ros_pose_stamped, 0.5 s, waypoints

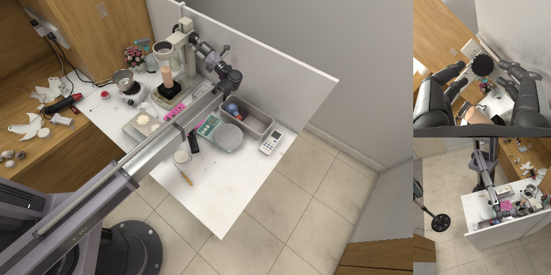R 575 825 275, -55 82 17, 52 50 -69, 59, tips 19 -38 147, 18 37 146, -18 37 147, -18 -37 147. Camera 541 -26 886, 4 50 -87, 100 -8 0
pose: {position: {x: 0.5747, y: 0.8250, z: 0.2753}, orientation: {x: -0.496, y: -0.412, z: -0.074, w: 0.760}}
gripper: {position: 0.0586}
thumb: {thumb_x: 0.0186, thumb_y: -0.0376, thumb_z: 0.1466}
index: {index_x: 0.0184, index_y: 0.0370, index_z: 0.1465}
middle: {middle_x: -0.0184, middle_y: 0.0369, middle_z: 0.1465}
ring: {ring_x: -0.0184, ring_y: -0.0369, ring_z: 0.1466}

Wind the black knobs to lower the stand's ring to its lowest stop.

pose: {position: {x: 0.5548, y: 0.8564, z: 0.2810}, orientation: {x: -0.489, y: -0.408, z: -0.075, w: 0.767}}
gripper: {position: 0.0585}
thumb: {thumb_x: 0.0186, thumb_y: -0.0366, thumb_z: 0.1467}
index: {index_x: 0.0184, index_y: 0.0380, index_z: 0.1465}
middle: {middle_x: -0.0184, middle_y: 0.0379, middle_z: 0.1465}
ring: {ring_x: -0.0184, ring_y: -0.0379, ring_z: 0.1466}
